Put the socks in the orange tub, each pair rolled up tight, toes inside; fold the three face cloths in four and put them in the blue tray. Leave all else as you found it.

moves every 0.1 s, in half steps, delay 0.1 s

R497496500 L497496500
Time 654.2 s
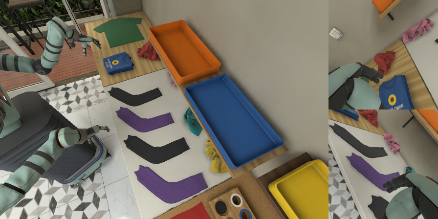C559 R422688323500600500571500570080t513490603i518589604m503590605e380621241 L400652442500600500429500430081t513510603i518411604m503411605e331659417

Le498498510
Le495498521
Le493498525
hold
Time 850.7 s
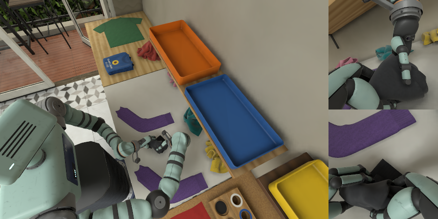C559 R498720317424555467530576558015t513526605i518553605m504553605e499664249 L492723324552585500447533422017t513475604i517444605m504446605e403718353

R496490496t500497500i500503500m500502500
R496490496t500492500i500507499m500506500
R499488499t500497500i500503499m500502500
R511486503t500493500i500508499m500507500
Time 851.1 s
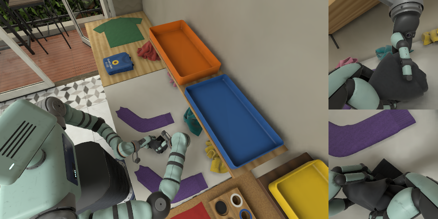C559 R498719316424556467530576558025t513521605i518559605m503558605e500663248 L492723324552585500447533422017t513475604i517445605m504446605e403718353

R525484510t500498500i500504500m500503500
R529482511t500494500i500508500m500506500
R531482510t500497500i500502501m500503500
R529482511t500495500i500503500m500505500
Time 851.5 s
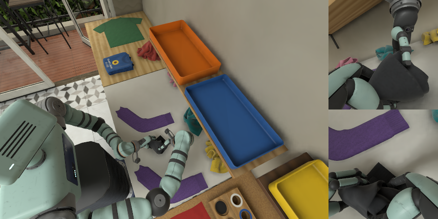C559 R503716318423555467530576558036t513516605i518566605m503563605e499661252 L492723324552585500447533422017t513475604i517445605m504446605e403718353

R526484511501502499500t500499500i500498500m500501500
R518490511510506493500i500498500
R508494506519510488500t500503500i500497500m500497500
R504496504522512488500t500504500m500499500
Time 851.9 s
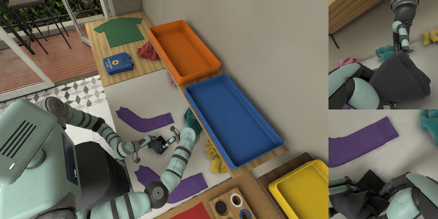C559 R509713321424558470532573560041t512513605i518567605m503567605e498660256 L492723324552585500447533422017t513475604i517445605m504446605e403718353

R504496504523512490500t501511499i500495500m500497500 L499496499
R504496504525512488500t501516497i500491499m500495499
R503496506525512488500t501512498
R503496506523512490500t500498500i500498500m500496500
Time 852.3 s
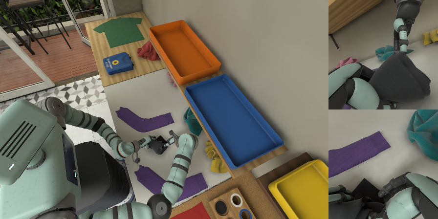C559 R510714322428568488544559568027t513522604i518561605m503563605e501662245 L492723324552585500447533422017t513475604i517445605m504446605e403718353

R503498506522514488500t499495502m500501501
R503498506522514488500t500501500i500498500m500499500
R503498506523512490500t500501501i500497501m500496501
R503498506523512490500t500502500m500495500
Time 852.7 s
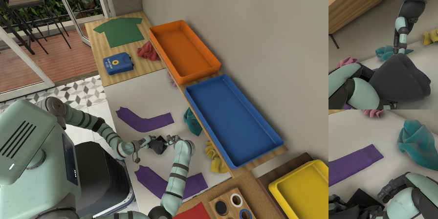C559 R512714325434575507555542572024t513523604i518558605m503561605e501665235 L492723324552585500447533422017t513475604i517445605m504446605e403717353

R501498507522510491500i500496500m500495500
R500496503513506494500i500498500m500499500
Rt500506499i500495499m500498500
Rt500501500i500499500m500498500
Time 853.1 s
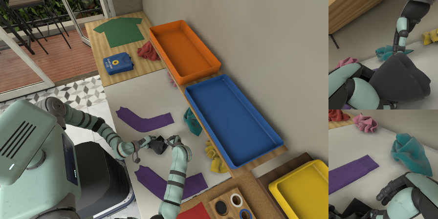C559 R513714326440577522563528573017t513525604i518554605m503556605e500669229 L492723324552585500447533422017t513475604i517445605m504446605e403718353

Rt500503499i500497499m500498499
Rt501508498i500493498m500496499
Rt500498501i500501500m500499500
Ri500503501
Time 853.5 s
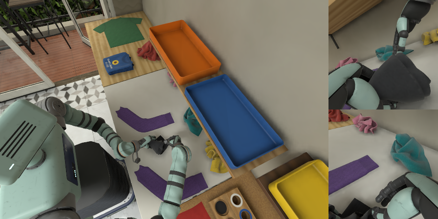C559 R513714326440577522563528573007t514531603i518549604m503552605e500669229 L492723324552585500447533422017t513475604i517445605m504446605e403717353

hold
hold
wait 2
R494506500t500502500i500498500m500499500
R490514501t500504499
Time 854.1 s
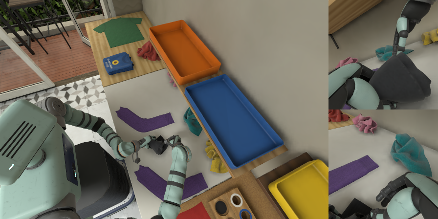C559 R513714326440577522563528573014t513526605i518553605m503553605e500669229 L492723324552585500447533422017t513475604i517445605m504446605e403717353

R490518501t500509497i500495498m500498499
R490518501t500505500i500496500m500496500
R489518499t500502501i500496501
R489518499i500498501m500496501
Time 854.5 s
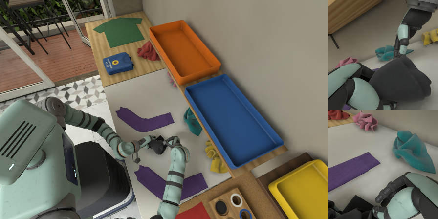C559 R511718326440577522563528573005t513532603i518549604m503551605e499671229 L492723324552585500447533422017t513475604i517445605m504446605e403718353

R492516500t500503500i500495500m500496500
R494516500t500504500i500493499m500495500
R496516498t500505500m500495500
R496514498t500504500i500494498m500495500
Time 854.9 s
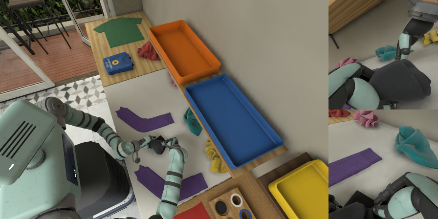C559 R510722326440577522563528573000t513534604i518544606m503546605e498674229 L492723324552585500447533422017t513475604i517445605m504446605e403717353

R494508500t500505500m500495500 L499494501494504505500
Rt500506499i500497499 L501494504487510515500
R497498500t501509496i499495498m500499499 L504494504485512519500t499500500e512494508
Rt502516494i498491497m500497498 L504492504485512519500
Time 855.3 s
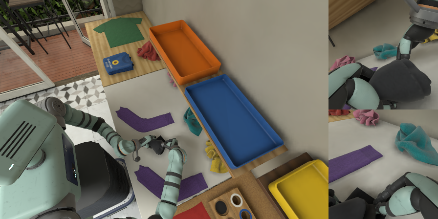C559 R509725326440577522563528573000t512534606i518542605m504540605e498675229 L492723324548588495442527423017t513475604i517445605m504446605e403717353

Rt502519492i498487495m500496497 L504492504484512518500i500502500
L504492504484512518500e516490512
L504492507483512520500t500499500e527482524
L505494509483512523500e533478527
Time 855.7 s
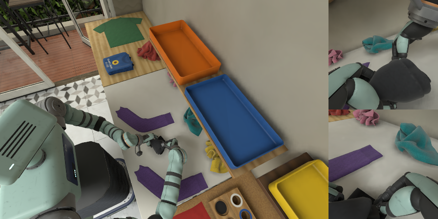C559 R510725326440577522563528573000t511537604i517542605m503539604e498675229 L493722324534592480433509427017t512476604i517446605m504446605e406716354

L507492507482514525500e533478524
L508492506479514525500e532480517
L507492507479514525500i501501500e530476521
L505492506481514523500e533472527
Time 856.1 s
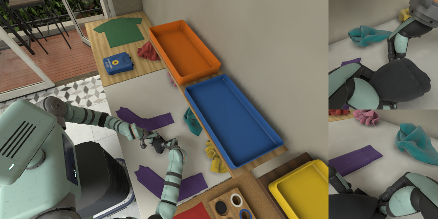C559 R510725326440577522563528573000t511537604i516542605m503539604e498675229 L494722325514593465426486434017t512476605i517446605m504446605e413712359

L505492506481514523500t501498500e532472520
L505494506481514523500
L507494505482512525500
L507496505482512525500
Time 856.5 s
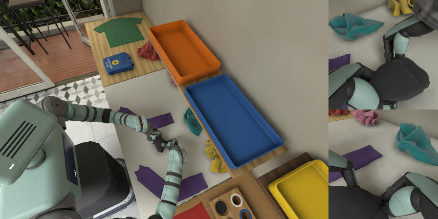C559 R510725326440577522563528573000t511537604i516542605m503539604e498675229 L495721326493587451424463446016t513475605i518446606m504446605e419706363

L507498505482512525500
L505498506482512525500i499501500
L504496504481512523500t500499499i499501499
L504498504481510523500
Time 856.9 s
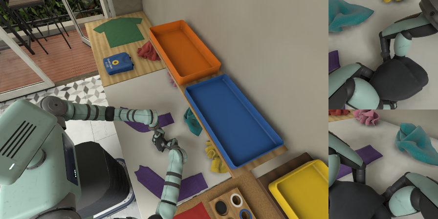C559 R510725326440577522563528573000t511537604i516542605m503539604e498675229 L496720327471576442429442459016t513475605i518446606m504446605e425701364

L504498504482512525500
L506498503483512523500t499499500
L503498503490506512500
hold
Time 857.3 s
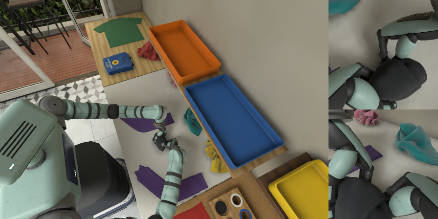C559 R510725326440577522563528573000t511537604i516542605m503539604e498675229 L497720328453560435439425475016t513475604i518447605m504446605e432695364

L497496500500500500500
hold
Li500500501
hold
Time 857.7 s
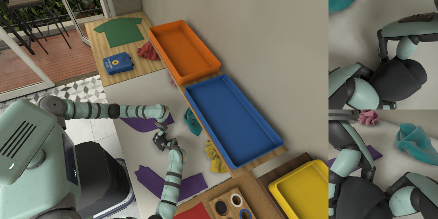C559 R510725326440577522563528573000t511537604i516542605m503539604e498675229 L497720328452558435440424476016t512475605i517446605m504446605e432694364

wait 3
Lt501498500
hold
hold
Li500500499
Lt500499499
hold
hold
R506482495 Lt500500499
R515466489t503513495i500491496m501498499 Lt501500500i501501500
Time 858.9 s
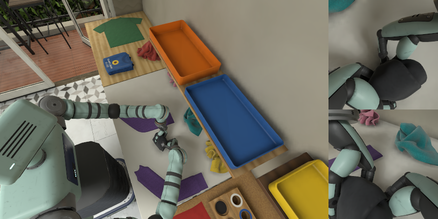C559 R510724326440577522563528573000t511537604i516542605m503539604e498675229 L497720328452558435440424476016t513474604i518446605m504446605e432694364

R519458488t502500499i501501500m500504501 Lt500500501i501500500m500501500
R519458485t502498500i501502500 Lt500494499i500503499m500503499
R518458487t501492500i501509501m500509501 Lt501488497i499507498m500504498
R516460488t501497500i500502499m501503500 Lt501487496i499508498m500505498
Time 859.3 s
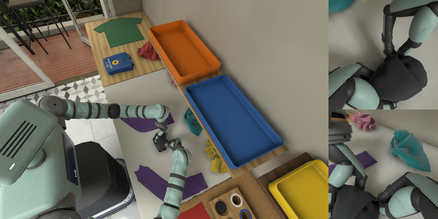C559 R514716323440577522563528573000t512535604i518544606m503543605e499671227 L497720328452558435440424476013t513473604i518447605m504447605e432694364

R506474489503504494500t501493500i500506499m501507500e505482485 Lt501493498i500505499m500503499
R496486487505508490500t500498500i500501499m500502500 Lt500497499i500503499m500501500
R489490488508508490500t500493500i500507500m500507500 Lt500499500i500502500
R489492488509506489500t500497500i500503500m500503500 Lt500499500i500501500
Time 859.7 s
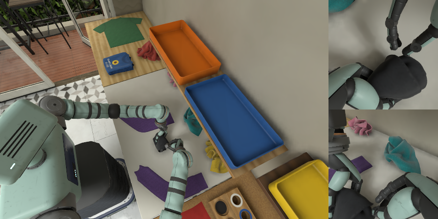C559 R516712321445579526567523571007t513530604i518549605m503549605e500667223 L497720328452558435440424476010t513471603i518448605m504449604e432694364

R489494488508508488500t500492500i500507500m500508500 Lt500500501
R488492490506508489500t500497500i500502500m500502500 Li500501500
R488492490506508489500t500493500i500507500m500507500 Lm500500501
R489492488508508488500t500498500i500502500m500502500 Lm500501501
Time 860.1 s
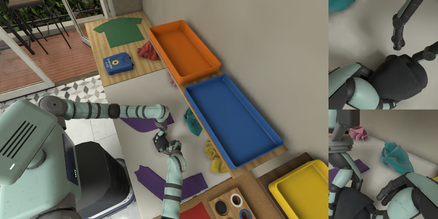C559 R514711319454582534572513568018t512524604i518555605m503555605e499667216 L497720328452558435440424476012t513473605i518447605m504449605e432694364

R488492490508508488500t500493500i500507500m500507500
R488492490508508490500t500497500i500502500m500502500 Li500502500
R489492491508506490500t500493500i500507500m500507500 Lm500502499
R489494488506506489500t500498500i500502500m500502500
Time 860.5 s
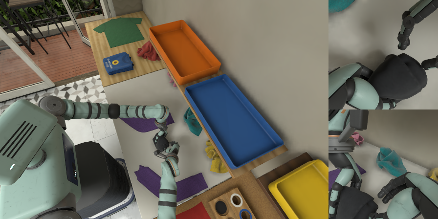C559 R512710316463583541577503564029t512519604i518560605m503560605e498668211 L497720328452558435440424476012t513473605i518447606m504449606e432694364

R489494488508508488500t500493500i500507500m500507500 Li500503499
R488492490508508488500t500498500i500502500m500502500 Lm500501500
R488494490506508489500t500493500i500507500m500507500
R489494491506508489500t500498500i500501500m500501500
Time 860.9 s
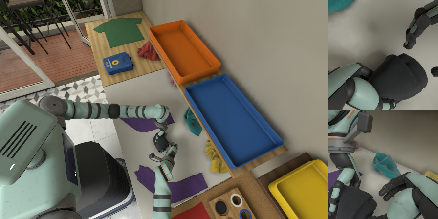C559 R511709314473584548580492559040t512514604i518566605m503566605e495671206 L497720328452558435440424476011t513473605i518448605m503450605e432694364

R489494491509508489500t501493500i500506500m500506500
R488494492508508490500t501489500i500510500m500510500e486520488 L497496500
R487508501505504493500t500484500i500516500m500515500e490520501
R487522512t500482499i500516499m500518500
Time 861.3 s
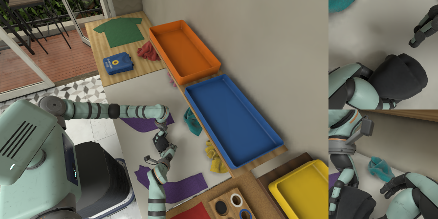C559 R509708313483583553583483554057t513505605i518575605m503575605e492676202 L497720328452558435440424476011t513473605i518448605m503450606e432694364

R485530516i500511499
R484530518i500506499
R485530516
R486530518
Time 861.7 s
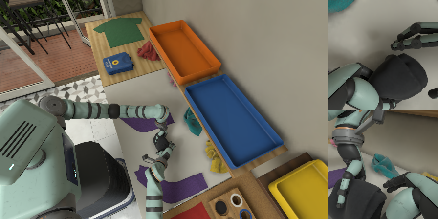C559 R506715316483583554582482554080t513490603i518589604m503590605e490682205 L497720328452558435440424476011t513473605i518448605m503450606e432694364

R485530519
R485528516t500503501i500497501m500497500
R491516508
R496504501500502497500t500505501
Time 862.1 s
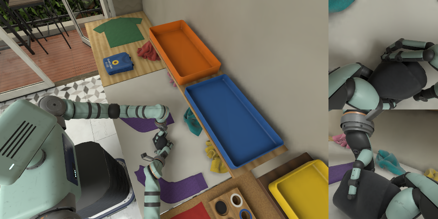C559 R504722320483583554582482554080t513490604i518588605m503588605e487689209 L497720328452558435440424476011t513473605i518448605m503450606e432694364

R496498498502504496500t500504501i500498501m501500500
Rt500508502i500495501m500499500
R496498498t500503500i500495500m500495500
R496498498500502497500t500504500i500497500
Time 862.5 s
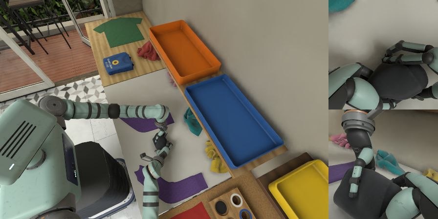C559 R504722320485583554583480552075t513497605i518583606m504587605e486691209 L497720328452558435440424476011t513473605i518448605m503450606e432694364

R496498498502502496500i500501499m500495500
Rt500502499i500500498m500495500
R496498498500502497500t500503499i500496498m500495500
R496498498502502496500t500504500m500495500
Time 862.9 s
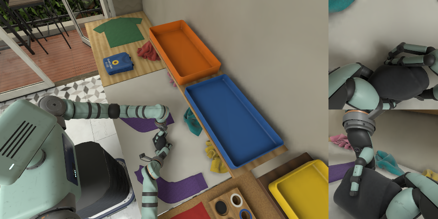C559 R503723319488583555583478551067t513500605i518579607m503580605e484692209 L497720328452558435440424476011t513473605i518448605m503450606e432694364

R497498500t500505500i500499499m500495500
R497500500501502499500t500506500i500495500m500495500
R496500498500502497500i500494500m500495500
Rt500505500m500495500
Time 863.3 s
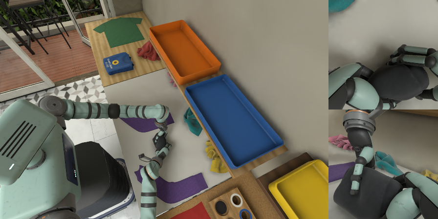C559 R503723319490582556584476550056t513506604i518574605m504574605e483694208 L497720328452558435440424476011t513473605i518448605m503450606e432694364

R494498500502500496500t500505500i500495500m500495500
R494498500503502497500t500505500i500495500m500495500
R496498498501502499500t500505500i500495500m500495500
R496500498500502497500i500495500m500495500
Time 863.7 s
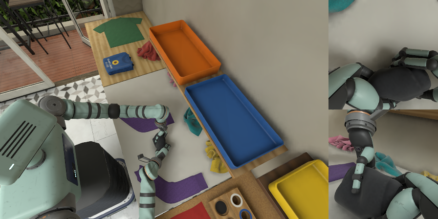C559 R503723319492582557584474549045t513511604i517568605m504568605e482695208 L497720328452558435440424476011t513473605i518448605m503450606e432694364

Rt500504500i500495500m500495500
R497498500502502496500t500504500i500495500m500495500
Rt500504500i500495500m500495500
R496498498t500504500i500495500m500495500
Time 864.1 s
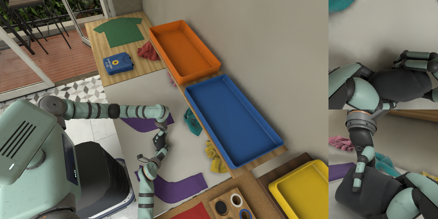C559 R502724319495582558583472547035t513515604i517564605m504562605e480697208 L497720328452558435440424476012t513473605i518448605m503450606e432694364

R496500498500502497500t500504500i500495500m500495500
Rt500504500i500495500m500495500
R497498500501500499500t499504500i500495500
R497496500501500499500t499504500
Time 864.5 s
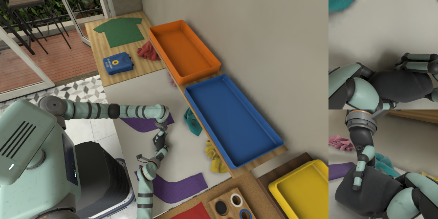C559 R502724319496581558584471546026t513519605i517559606m504557606e479698208 L497720328452558435440424476012t513473605i518448605m503450606e432694364

Rt500505499i500495499m500497499
Rt501512497i500491498m500495498
R497498500t501516496i500488497m500493498
Rt501513496
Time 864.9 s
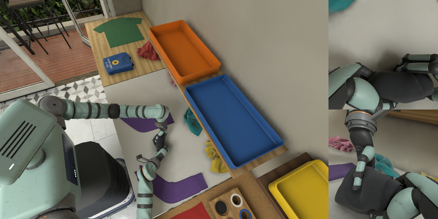C559 R502724318497581558583470546015t513526603i517554605m504553604e479698208 L497720328452558435440424476012t513473605i518448605m503450606e432694364

Rt500507498i500494498
Rt500497501i500499500m500500501
Rt499493502i500502501m500501501
hold
Rt499498500
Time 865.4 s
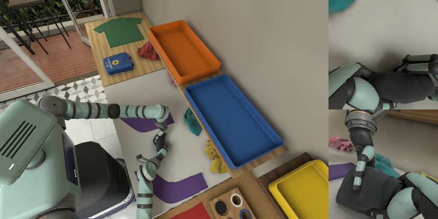C559 R502724318497581558583470546014t513525604i518553605m504551605e479698208 L497720328452558435440424476012t513473605i518448605m503450605e432694364

Ri500499500m500499500
Rt500501500
hold
Li500501500
L496494498t500499499i499500500m500499500
L494492500t500500499
L494490500t500506500i500494500m500493500
